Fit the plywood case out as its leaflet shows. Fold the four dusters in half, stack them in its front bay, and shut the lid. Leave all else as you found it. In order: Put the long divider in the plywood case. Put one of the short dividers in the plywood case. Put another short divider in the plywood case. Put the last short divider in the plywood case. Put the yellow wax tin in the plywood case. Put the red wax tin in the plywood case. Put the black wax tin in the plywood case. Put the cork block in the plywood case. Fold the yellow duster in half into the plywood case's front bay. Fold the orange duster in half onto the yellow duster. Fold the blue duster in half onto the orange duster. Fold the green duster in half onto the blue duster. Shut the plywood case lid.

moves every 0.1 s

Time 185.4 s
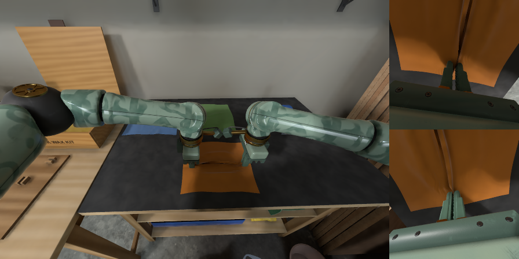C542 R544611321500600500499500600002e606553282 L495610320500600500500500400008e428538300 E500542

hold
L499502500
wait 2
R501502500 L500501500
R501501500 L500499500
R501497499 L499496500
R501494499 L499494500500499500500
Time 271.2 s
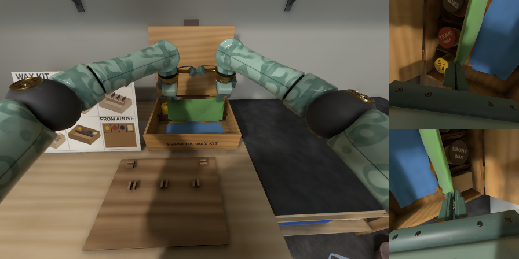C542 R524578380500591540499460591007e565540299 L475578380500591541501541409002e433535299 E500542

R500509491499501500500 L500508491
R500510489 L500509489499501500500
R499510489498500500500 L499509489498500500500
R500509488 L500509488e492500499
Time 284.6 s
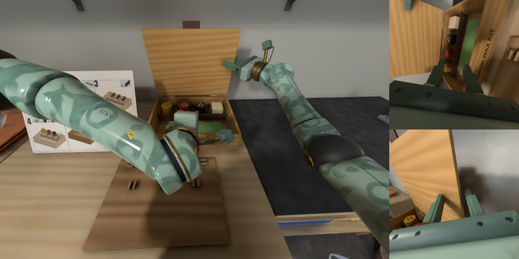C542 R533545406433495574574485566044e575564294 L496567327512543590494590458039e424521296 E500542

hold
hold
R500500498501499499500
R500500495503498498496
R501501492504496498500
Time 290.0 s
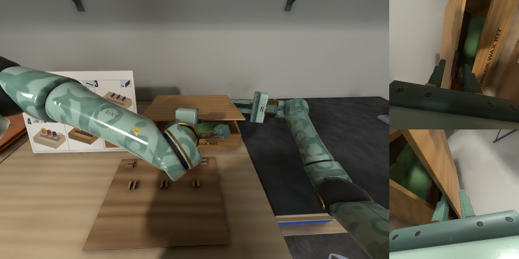C542 R534578370407511535500404529022e585587279 L496569334512542590494591458030e422524296 E500542

L500502509
L500501508501500499496
L500500506
L500499503
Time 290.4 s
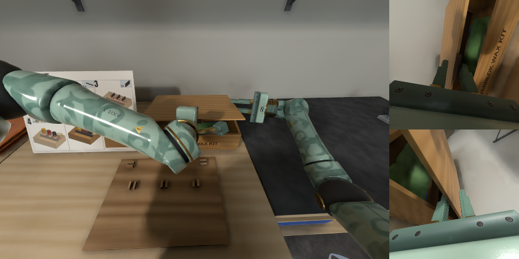C542 R534578370407511535500404529022e585587279 L496570337512542590495591459026e421526296 E500542

L499499501
L500499500
hold
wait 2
R500498499500500500507
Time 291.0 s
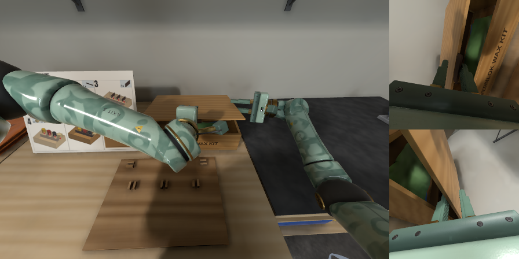C542 R534578370407511535500404529022e585587279 L496570338512542590495591459026e421526296 E500542

hold
hold
hold
R500500500500500500506
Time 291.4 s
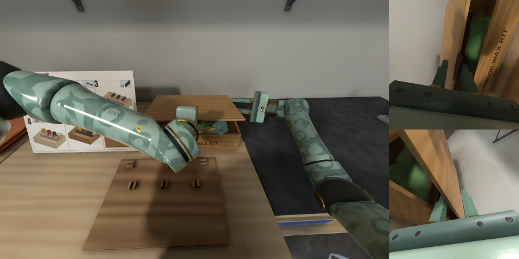C542 R535577370407511535500404529029e585587279 L496570338512542590495591459026e421526297 E500542

hold
hold
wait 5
R503499498
R507499496
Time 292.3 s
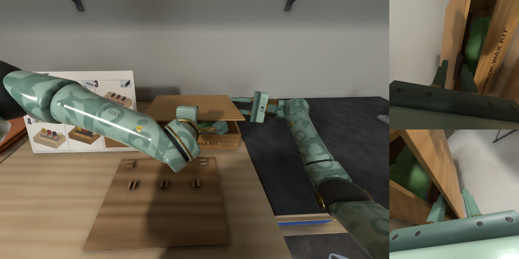C542 R535577370407511535500404529035e585587279 L496570338512542590495591459026e421526297 E500542

R513498494
R518497492
R521496491
R521494490500499500524
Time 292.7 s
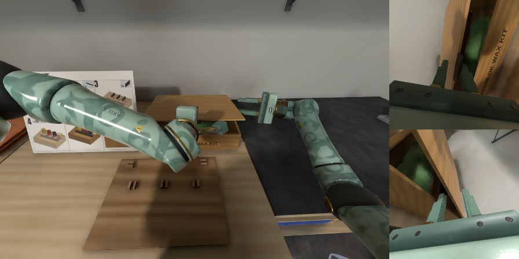C542 R542577367407511536500404529035e590588276 L496570338512542590495591459026e421526296 E500542

R518489488
R514485487500500499535
R512484486
R511483486500500500521
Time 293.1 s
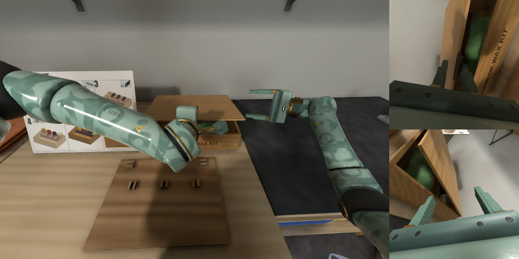C542 R549571362407512536499404529082e596587273 L496570338512542590495591459026e421526297 E500542

R511483487e516495492
R510484488500499501507
R507488490
R504492494500500500500
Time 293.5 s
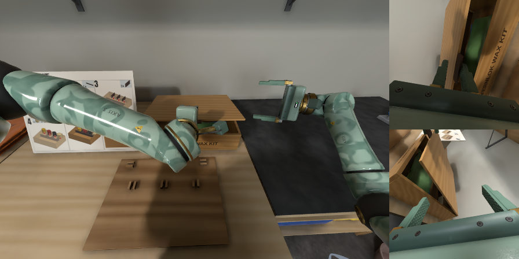C542 R554565357407511535500404529110e602586269 L496570338512542590495591459026e421526297 E500542

R502496497
hold
hold
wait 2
L500500499
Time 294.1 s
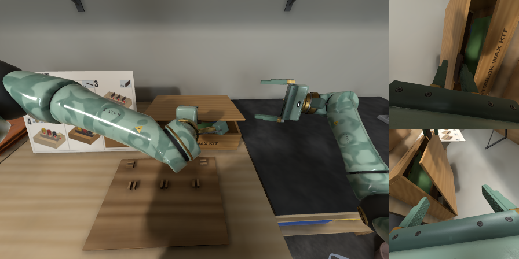C542 R554564356407511535500404529110e602585269 L496570338512542590495591459026e421526297 E500542

L500501499
L500502499
L499503499
L499504499e502499500
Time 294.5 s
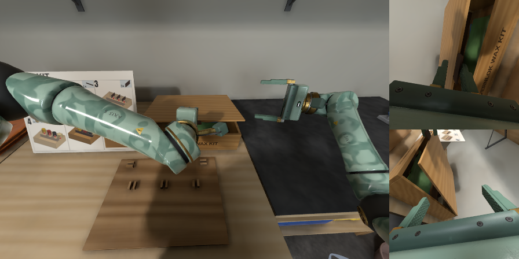C542 R554564356407511535500404529110e602585269 L496571337512542590495591459026e421527297 E500542

R500499499 L500505499
L500505499
L500505499499500500500
L500505499
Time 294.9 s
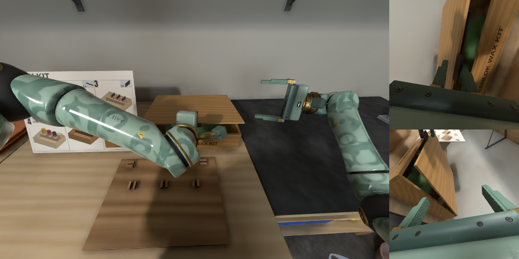C542 R554564356407511535500404529110e603585269 L496574337512542590495591458026e422527297 E500542

L500505499
L500505499
L500505499
L500505499
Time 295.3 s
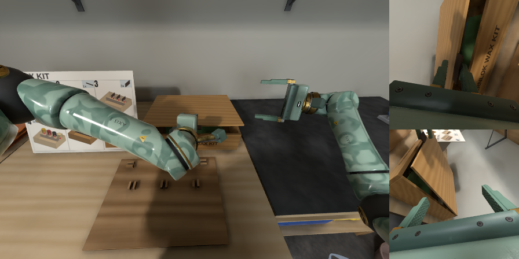C542 R554564356407511535500404529110e603585269 L496576337512542590495591458026e422529297 E500542

L500504499
L500504499
L500505499
L500505499
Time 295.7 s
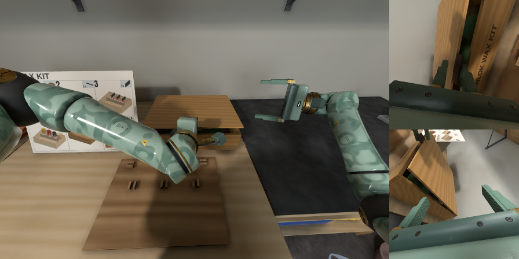C542 R554564356407511535500404529110e603585269 L496579337512542590494591458026e423531298 E500542

L500505499
L500505499
L500505499
L500504499
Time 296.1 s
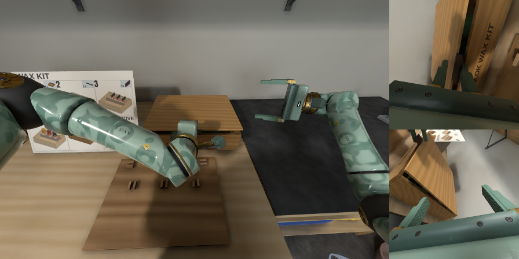C542 R554564356407511535500404529110e603585269 L496581336512542590495591458026e423533298 E500542

L500505499
L500505499
L499505499
L499504499
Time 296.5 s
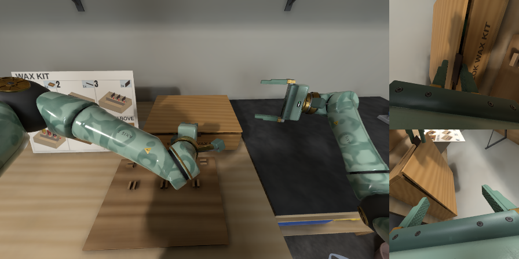C542 R554564356407511535500404529110e603585269 L496584336512542590494591458026e423535298 E500542

L500504499
L500505499
L500505499
L500505500
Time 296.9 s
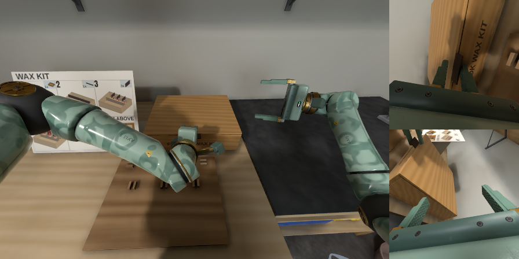C542 R554564356407511535500404529110e603585269 L496586336512542590495591458026e424536298 E500542

L500504500
L500504499e503499500
L500503499
L500501499
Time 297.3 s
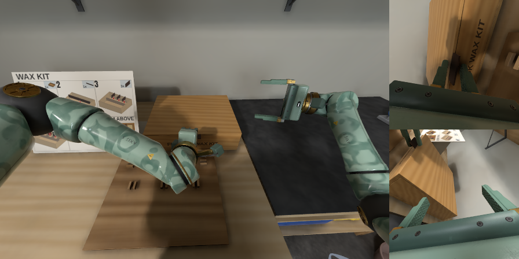C542 R554564356407511535500404529110e602585269 L496588337512542590494591458026e424537299 E500542

hold
hold
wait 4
L499499497500500500503
L499497494500500500512
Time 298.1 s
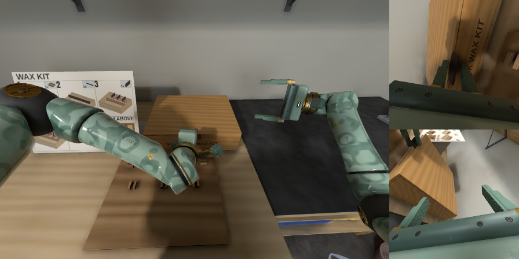C542 R554564356407511535500404529110e602585269 L495589336512542590494591458029e424537299 E500542

L499495490
L498492486500500500514
L495489483
L492486484500500500514
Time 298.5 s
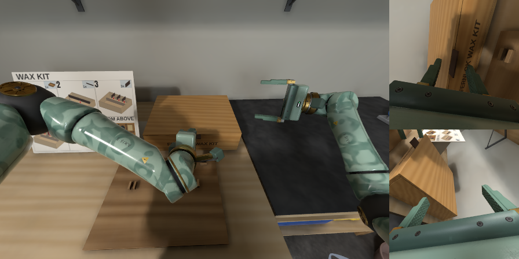C542 R554564356407511535500404529110e602585269 L494585330513543590494590458052e423536298 E500542

L490484486
L489482489500499500515
L488481490e490485496
L487482490501500500515e489484495
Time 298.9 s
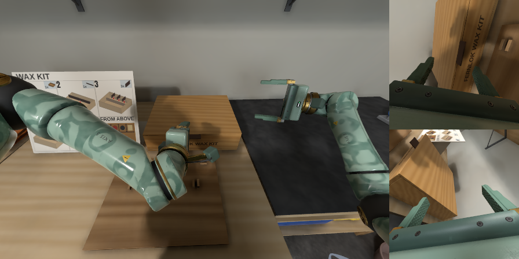C542 R554564356407511535500404529110e602585269 L490578325512543590494590458081e419531297 E500542

L487482490
L488482491500500501511
L489483492
L491486492500499500503
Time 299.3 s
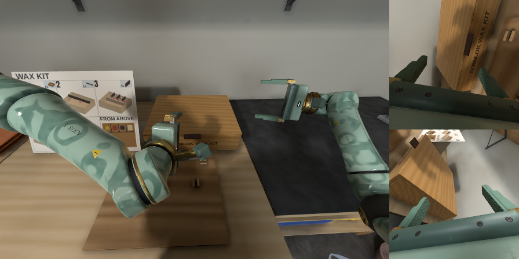C542 R554564356407511535500404529110e603585269 L484570321512542590494591458107e413525294 E500542

L493490495
L496494497500500500500
L498497498
hold
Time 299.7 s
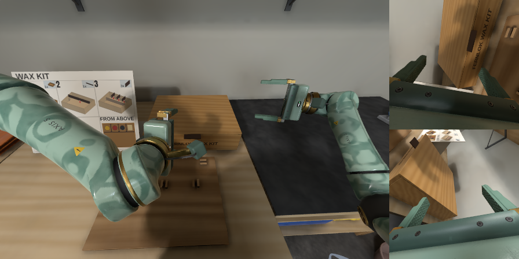C542 R554564356407511535500404529110e603585269 L482567319512542590494591458110e411522293 E500542

hold
hold
hold
hold
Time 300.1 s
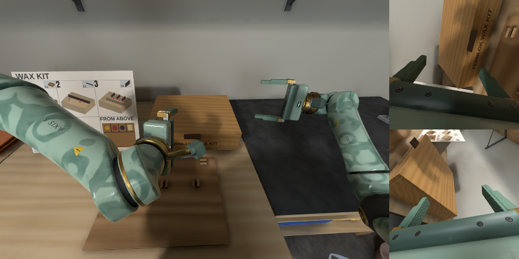C542 R554564356407511535500404529110e603585269 L482567319512542590494591458110e411522293 E500542

hold
hold
hold
hold
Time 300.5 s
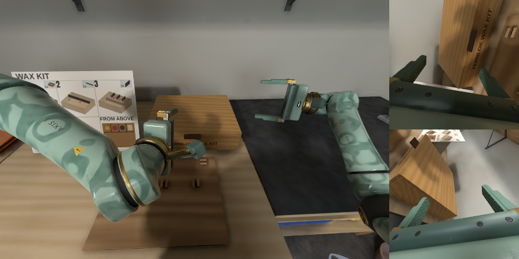C542 R554564356407511535500404529110e603585269 L482567319512542590494591458110e411522293 E500542

done
